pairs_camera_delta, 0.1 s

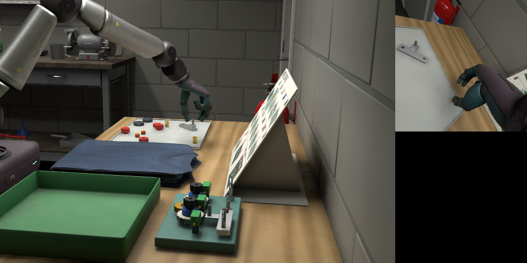R -11 -47 1556, -2 97 23, 90 -8 43, 33, tips 15 23 124, 24 70 126, 6 70 125, -10 41 66, -21 39 59. Base. Camera 412, 2 -97 -24

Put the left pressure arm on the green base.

position x=-7 y=-7 z=+85 rotation rx=+0.7 ry=-3.8 rz=-1.1 thumb thumb_x=+0 thumb_y=+0 thumb_z=+0 index index_x=+0 index_y=+0 index_z=+0 middle middle_x=+0 middle_y=+0 middle_z=+0 ring ring_x=+0 ring_y=+0 ring_z=+0 little little_x=+0 little_y=+0 little_z=-1 | base forward=+0 left=+0 turn_left=+0.0
